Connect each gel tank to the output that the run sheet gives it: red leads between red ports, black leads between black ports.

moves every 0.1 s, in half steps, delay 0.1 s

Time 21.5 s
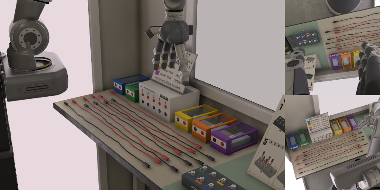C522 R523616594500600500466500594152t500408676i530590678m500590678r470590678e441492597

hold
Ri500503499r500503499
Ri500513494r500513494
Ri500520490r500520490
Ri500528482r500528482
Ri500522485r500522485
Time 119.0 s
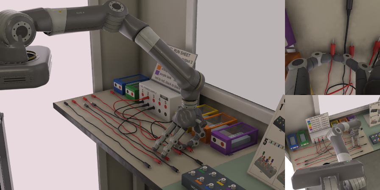C522 R538705622496600498413496452001t500486658i530625657m500511661r470625657e468583664

R500498500t500503498i500494505m500494496r500495504
R500484500i500493506m500494497r500494505
R500468500i500492506r500495504
R500460500i500492506r500493506
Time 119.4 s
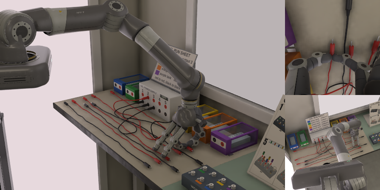C522 R538704622496600498413496452000t500486658i530622659m500509660r470622660e468582664

R500462500t500504498i500492506m500495497r500492506
R500476500i500493505m500494497r500492506
Rt500505498i500492505m500493496r500496503
Ri500492505m500492496r500495503
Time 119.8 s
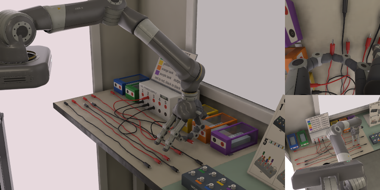C522 R538696622497600498413496452000t500487657i530611667m500508660r470612667e467577665

Rt500506497i500492505m500491495r500495503
R500496500i500492505r500495503
R497478505500496502500i500493504r500494504
R491454512500492502500r500493504
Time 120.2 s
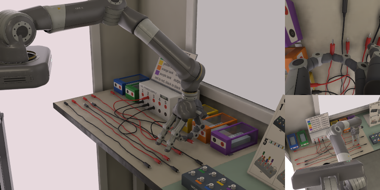C522 R538696622496600498413496452000t500487658i530602673m500508660r470607670e467576665

R484426523500488502500
R476406533499484504500e464434531
R469396544499476506500i500498500r500498501
R460394554498472508500r500497501
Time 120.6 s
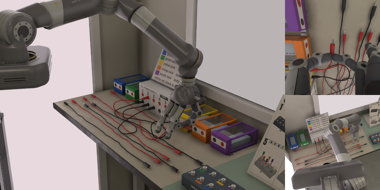C522 R536684625496600498416495446000t500487658i530598675m500508660r470601674e462565670

R452400565496468507500i500498501
R446408572496468507500
R440420580496468507500i500499501r500497501
R435432585496466509500
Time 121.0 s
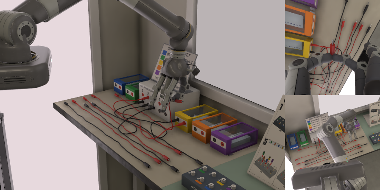C522 R525659640493600494433490427000t500487658i530596676m500508660r470597675e448547678

R431444593496466509500e416458536
R428456598494466507500
R425472601494468507500
R424484603494468507500
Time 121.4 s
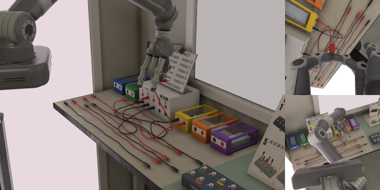C522 R510646660490599488454485413000t500487658i530595676m500508660r470595676e428537685

R424498603494466507500
R426510604495468505500
R428522604495468505500
R432532603495468505500
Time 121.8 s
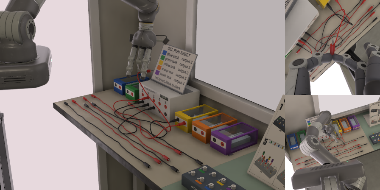C522 R495645680490598482475480405000t500487658i530595676m500508660r470595676e411534691

R437546602495468505500
R440556597495468503500e456548531
R445566594495468503500
R450574591493468503500
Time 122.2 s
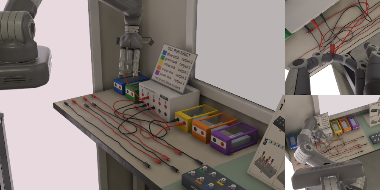C522 R481653702493597475499475403000t500487658i530595676m500508660r470595676e400542697

R459584585494468501500
R467592580496468499500
R475598572496468499500
R483598562496470499500
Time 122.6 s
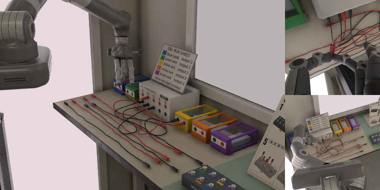C522 R470673724500595468526469409000t500487658i530595676m500508660r470595676e396558704

R493588548498476500500
R500570535500482500500
R508546520500486498500
R512528511500490498500
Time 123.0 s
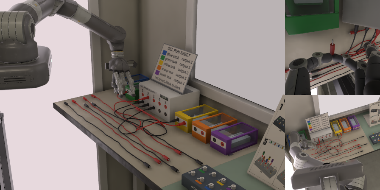C522 R467692735506593465543466416000t500487658i530595676m500508660r470595676e398576706

R507514506
hold
hold
hold
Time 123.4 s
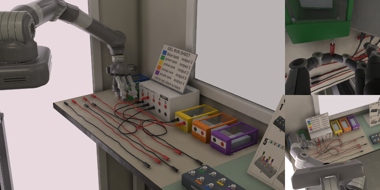C522 R469697737508593465547466419000t500487658i530595676m500508660r470595676e400580706

hold
hold
R505498503
R511498507
R513500507
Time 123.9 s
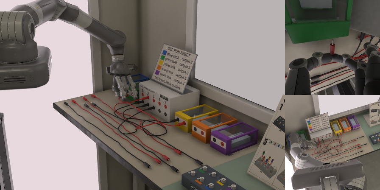C522 R469696737508593465547466418000t500487658i530595676m500508660r470595676e400580706

R511500507
R509500504503500497500
R507500504503498495500
R506498501504498493500
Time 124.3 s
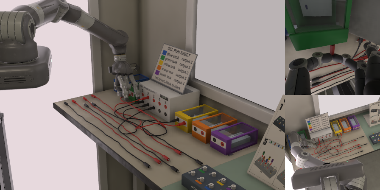C522 R472696738508593465546466418000t500487658i530595676m500508660r470595676e402581706

R506494499504498491500
hold
R502496500502500499500
hold
